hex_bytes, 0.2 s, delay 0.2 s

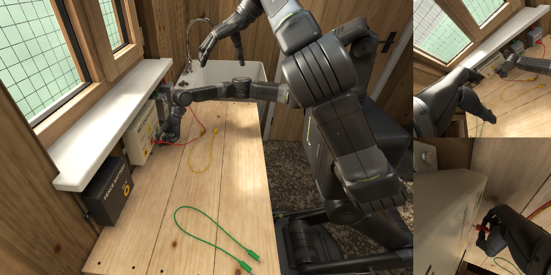R -213 571 683, -51 24 -83, 5 97 25, 2, tips 17 35 105, 19 58 108, 6 45 62, -10 44 56, -22 42 50. L 48 220 654, 0 100 0, 99 0 -10, 96, tips 15 12 123, 21 -106 124, 4 -106 125, -13 -107 122, -28 -104 102. Base. Camera 641, 0 62 79, 100 1 0

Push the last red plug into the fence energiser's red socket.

8107FF805800800800FFF80C8267E68047F17EC800800800800800800800800800800800800800800800000800800800800800800800800800800800800800800800800800800
